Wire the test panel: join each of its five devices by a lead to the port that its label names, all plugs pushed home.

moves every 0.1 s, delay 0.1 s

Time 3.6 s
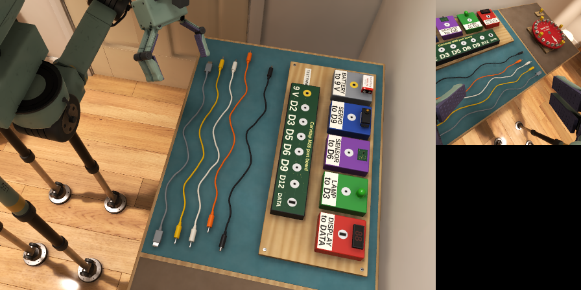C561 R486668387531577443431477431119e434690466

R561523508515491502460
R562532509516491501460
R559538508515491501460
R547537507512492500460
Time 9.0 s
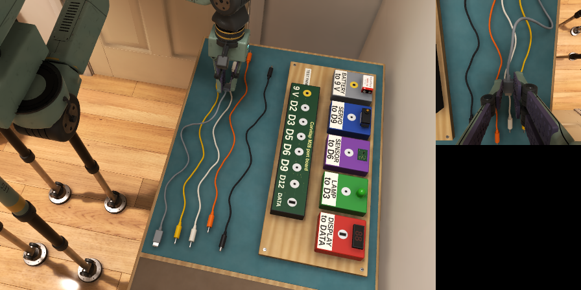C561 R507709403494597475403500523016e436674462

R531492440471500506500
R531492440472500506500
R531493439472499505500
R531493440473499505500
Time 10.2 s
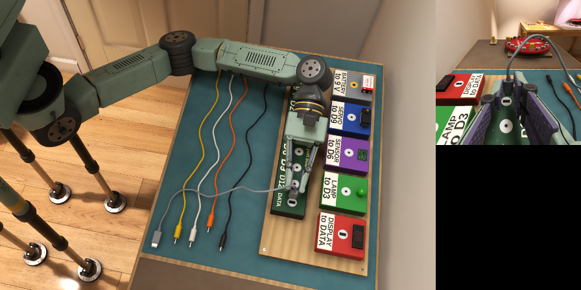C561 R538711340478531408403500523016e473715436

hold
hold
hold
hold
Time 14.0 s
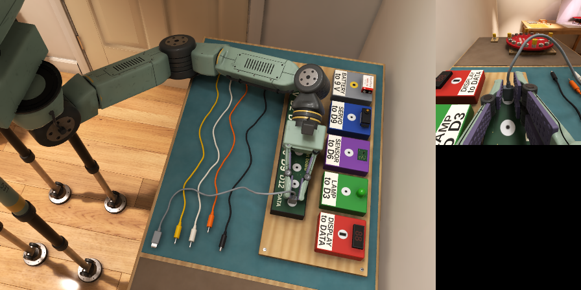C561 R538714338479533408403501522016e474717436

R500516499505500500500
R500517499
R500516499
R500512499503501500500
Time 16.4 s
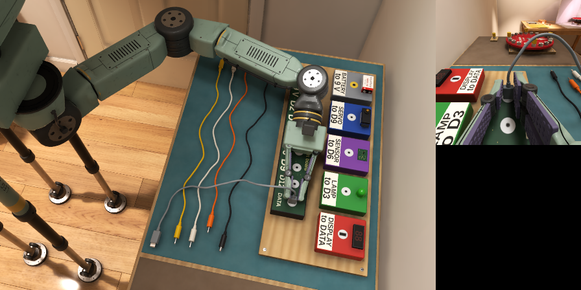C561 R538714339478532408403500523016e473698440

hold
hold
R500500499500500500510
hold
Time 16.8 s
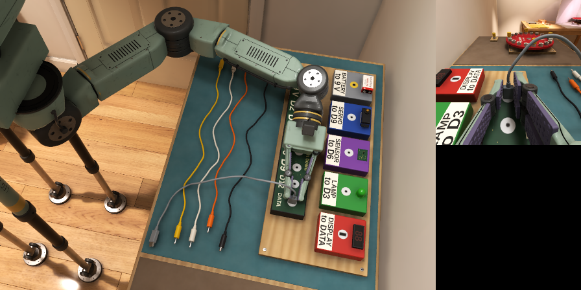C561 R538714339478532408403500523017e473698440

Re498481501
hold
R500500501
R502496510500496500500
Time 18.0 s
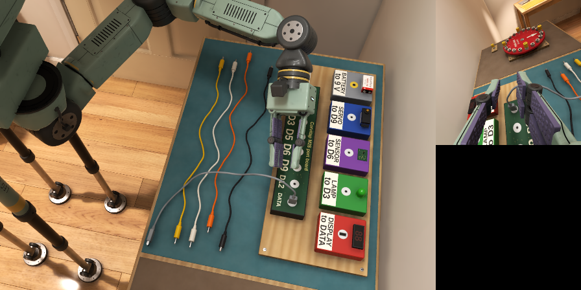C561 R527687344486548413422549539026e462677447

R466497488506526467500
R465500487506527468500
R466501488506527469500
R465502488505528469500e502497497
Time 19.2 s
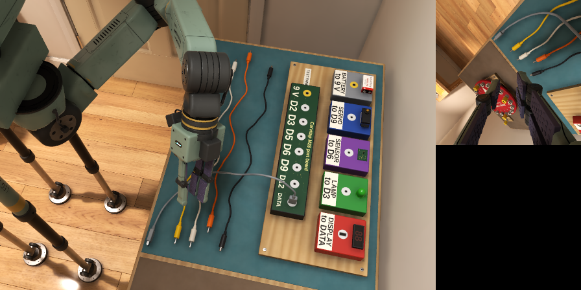C561 R480692329487587453585534540026e468673439

R463515487507535478500e527512473
R466525488507532480500e527517471
R471536489507528484500e522516475
R481541493505519490500
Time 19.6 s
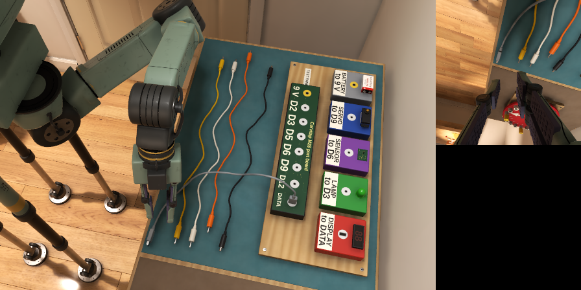C561 R467701324495594465600506500026e477678430

R492537498502508496500
R498523500
R500508500
hold
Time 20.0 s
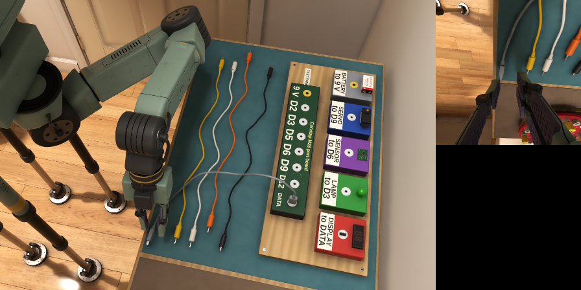C561 R463714323496595468599500488026e480685427

hold
R496504502499500500497
R492510504498500500500
R493514504498500500500
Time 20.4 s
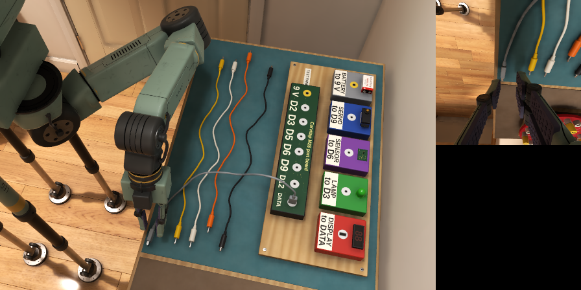C561 R462715323497595468599500488023e480685427

R496517502
R499518501
R500517500
R500512500
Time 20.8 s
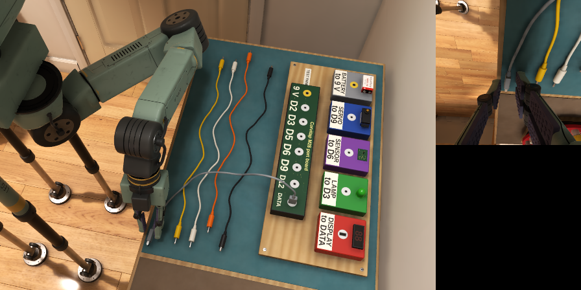C561 R461724324496594466599500488023e479691430

R499507500
R500503500
hold
hold
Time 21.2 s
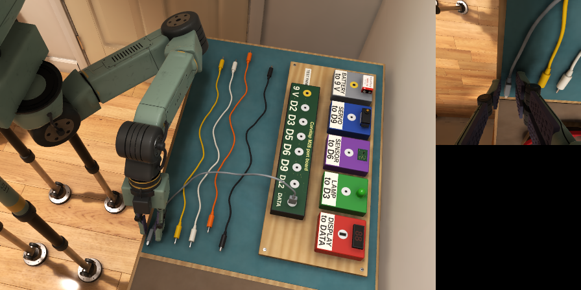C561 R460726324496594466599499488023e479692430

hold
R500502500500500501477
R500504500499499501500
hold
R498502500
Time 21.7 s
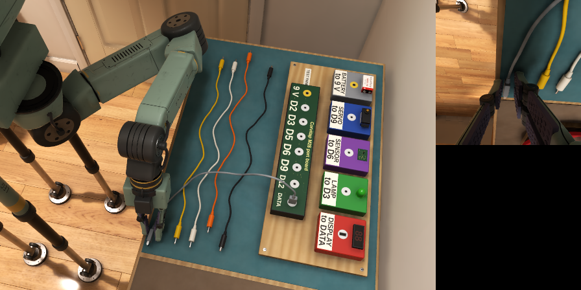C561 R461726324496594465599500489011e479693431

hold
hold
hold
R499489500500497501500
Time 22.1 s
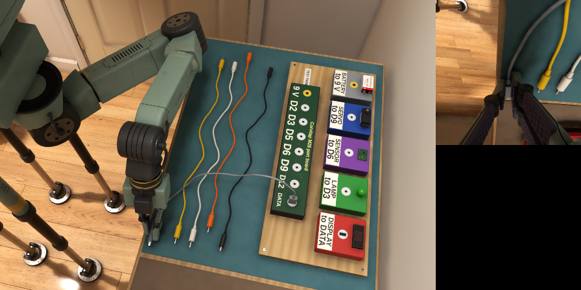C561 R461726324496594465599500489008e479693431

R500476500500493501500
R506464499498486502500
R511459499495478504500e491474506
R519466498492470507500e486479514
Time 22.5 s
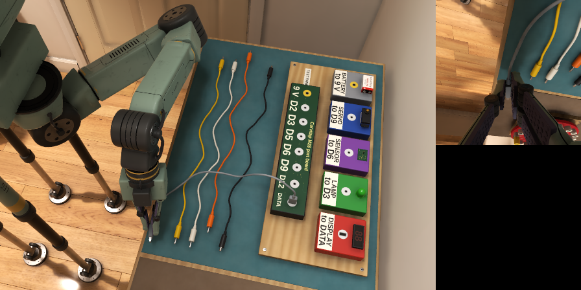C561 R462714324499593463600503505008e478687431

R526477498489465508500
R530484498487463508500
R530486498487463508500
R530486498487463509500
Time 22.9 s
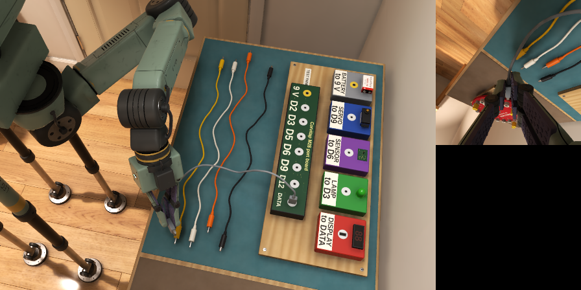C561 R475704323513586450578522558008e470680439

R530487498487463508500
R531488499487463509500
R530488499486463509500
R531488498485464509500
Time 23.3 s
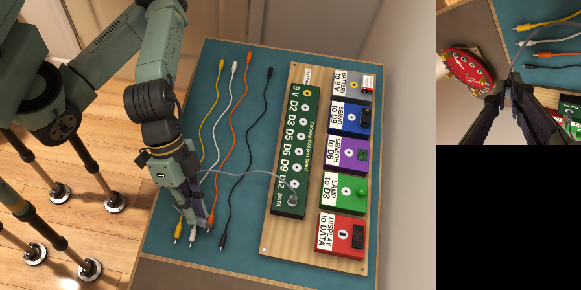C561 R486699322528580446540541582008e467676442

R532488498483464510500
R531490499482466510500
R531491499481466510500
R532492499480467511500
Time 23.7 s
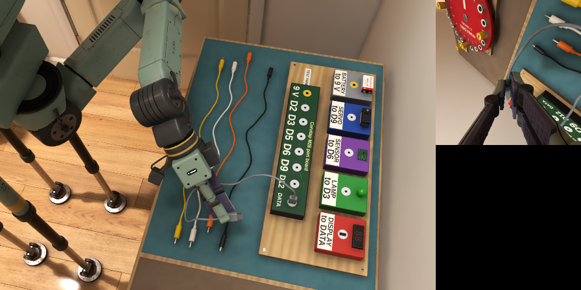C561 R502694321547571447481566572008e464668441

R532493499479468510500
R533494499477468510500
R533495498475469510500
R533496498475471509500
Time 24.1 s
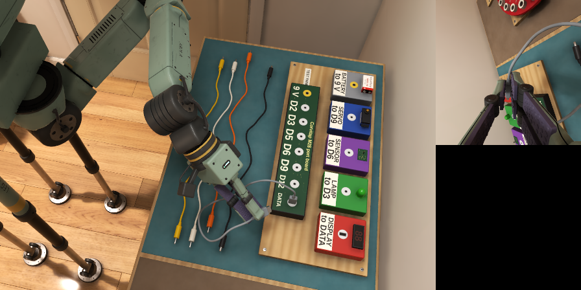C561 R515691320559563450447577536008e465666439

R533497499474471509500
R533498499472471509500
R534499499471472508500
R534500498470473506500
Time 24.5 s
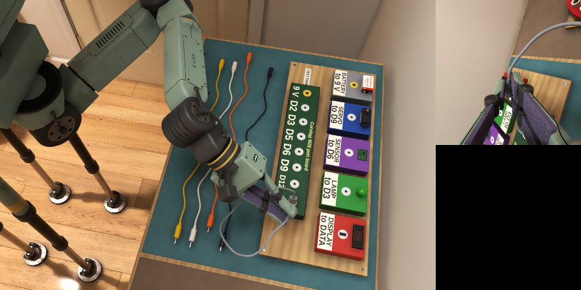C561 R532690319573553456433568471008e472673434

R533500498470474505500
R534501499469474505500
R534503499468474504500
R534505499468474504500
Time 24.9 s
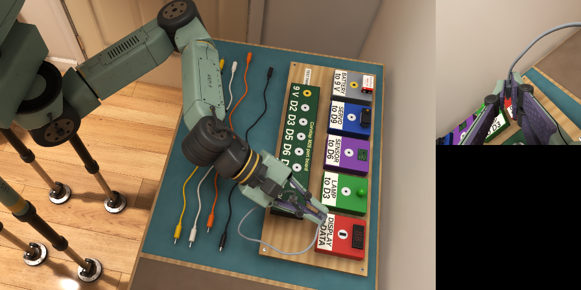C561 R546690318584541465450538422008e481686427

R532510499470476504500
R525522499476481503500
R518534499482486502500
R509537500490492500500
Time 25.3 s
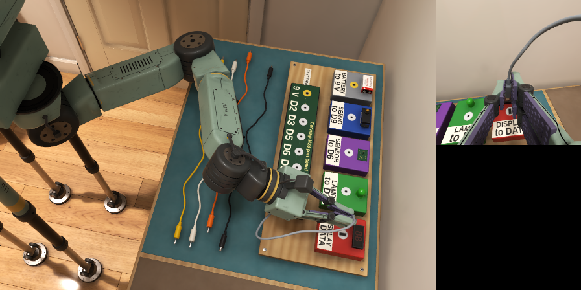C561 R557697318590536476472505404008e486697419

R503534500
R500527500
R500521500500500501500
R499513500
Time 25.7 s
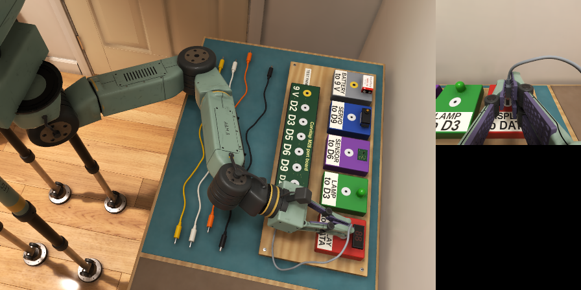C561 R559710318591534478477500403008e486709418

hold
hold
hold
R502500501498499503500
R503501501497498506500
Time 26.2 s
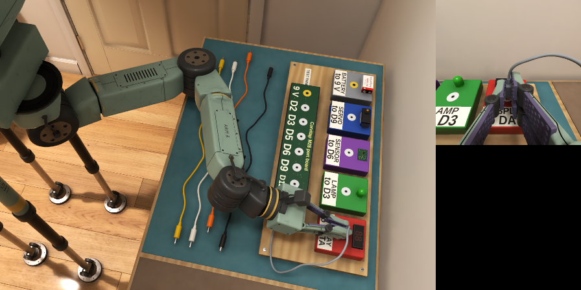C561 R558712318591536479477499403008e486710417

R502502500498499507500
R501503500500500505500
R502503500501500503500
R503503499
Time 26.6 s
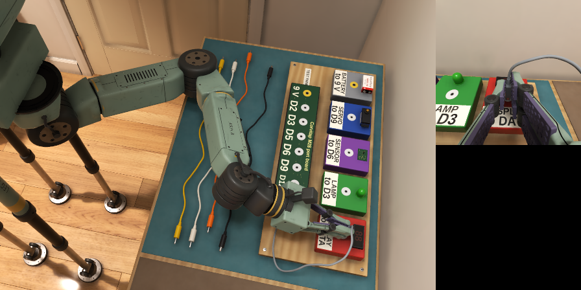C561 R559712318588542479479496402008e486709416

R504504499500500499500
R503503499499500497500
R502504500498500495500
R502505500498500494500
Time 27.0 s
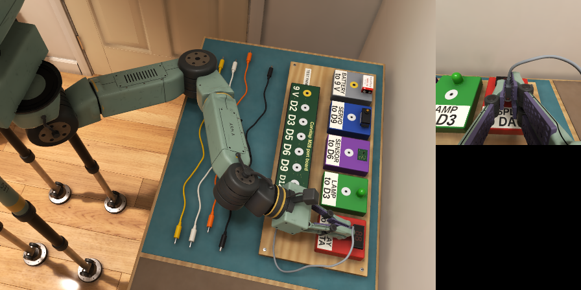C561 R560713318589541479479496402008e486711416

R501506500499500494500
R500506500499500496500
R501506500
hold
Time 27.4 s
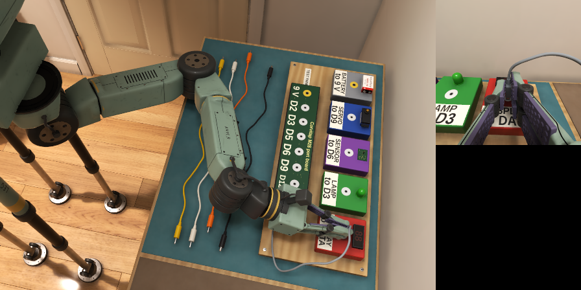C561 R559714318592534479479495402008e485713417

hold
hold
R502508500
R502510500500500502500
R502512500501500503500e500499501
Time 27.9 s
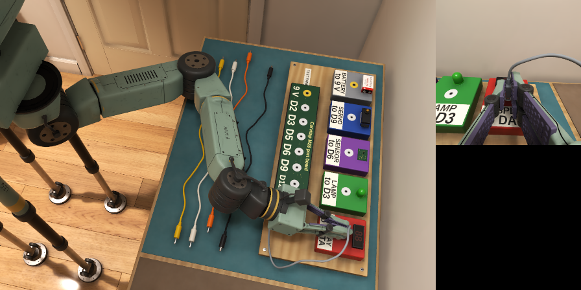C561 R559714318592534479479495402008e485714417

R502512500501501503500
R502514500501501504500
R502516500501500505500
R502517500
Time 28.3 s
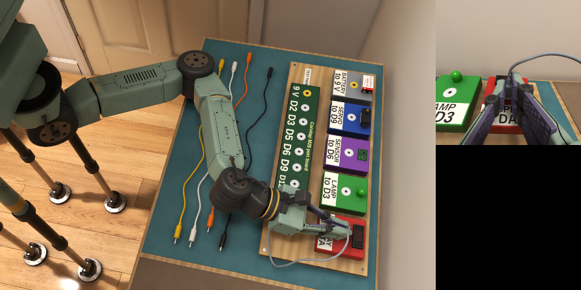C561 R559715318591535478478495402008e485713418

R502516500
R502512500500500503500
R501508500500500501500
R501504500500500500500
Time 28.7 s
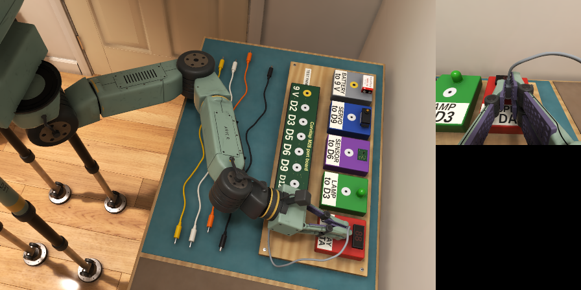C561 R559715318591535478478495402008e485713418

R501502500500499499500
R501501500
hold
hold
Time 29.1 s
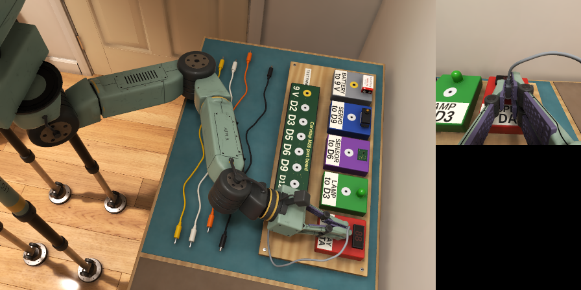C561 R559715318592534479479496402008e485713418

Re500489504
Re501475505
Re501465505
hold
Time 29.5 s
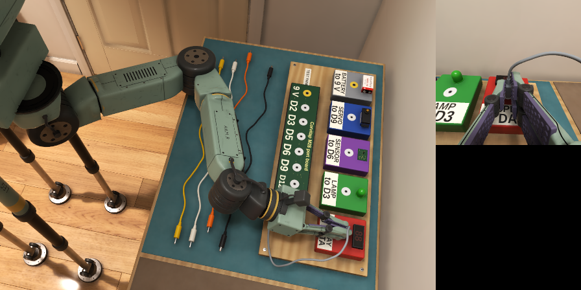C561 R559715318592534479479495402008e485704419

hold
hold
Re497442500
Re494409496
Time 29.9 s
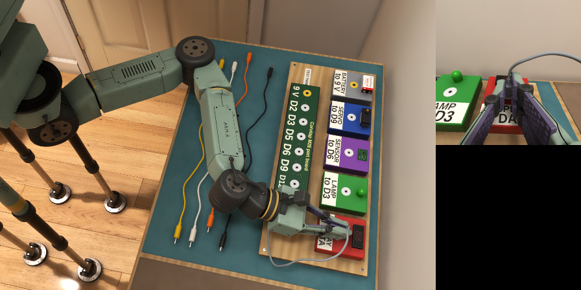C561 R559715318592534479479495402008e485693420

R501501500e492431491
R501501500500500500500e492458489
Re492461488
Re493466487
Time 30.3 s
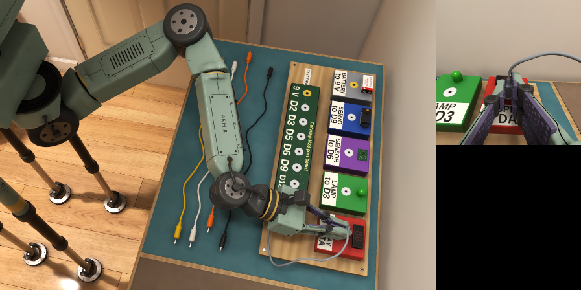C561 R559715318592534479479495402008e482668415

hold
hold
hold
R500500500
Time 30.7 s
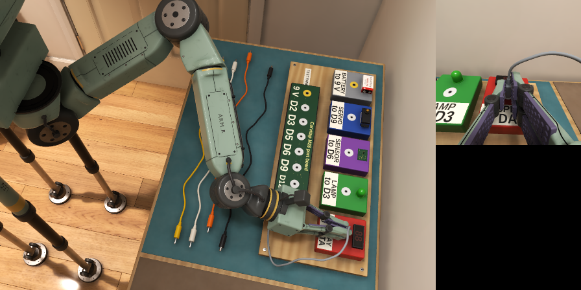C561 R559715318592534479479495402008e481664413

hold
hold
hold
R500500500500500500513
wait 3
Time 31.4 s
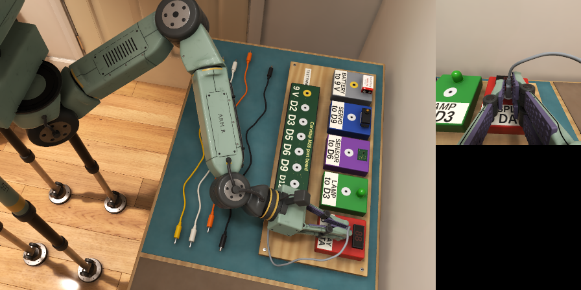C561 R559715318592534479479495402014e480664414

R499500500
R490496502e499507509
R478490504e498515518
R470480506498500501500e495514521
